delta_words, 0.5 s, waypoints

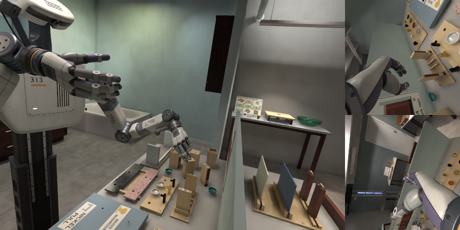R -147 14 440, 88 -12 46, 46 43 -78, 96, tips 15 -12 123, 21 106 124, 4 106 125, -13 107 122, -28 104 102. L 114 380 772, 65 74 -19, 18 9 98, 25, tips 15 -27 125, 24 -66 125, 7 -66 125, -10 -40 66, -21 -40 59. Base. Camera 579, 3 24 97, 99 -11 0

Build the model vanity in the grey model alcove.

R right 0 L right 3 down 42 near 1 tipaway 3 cw 9 tipright 9 close 1t500500500i500500500m500500500r500500500l500500500 B500500500
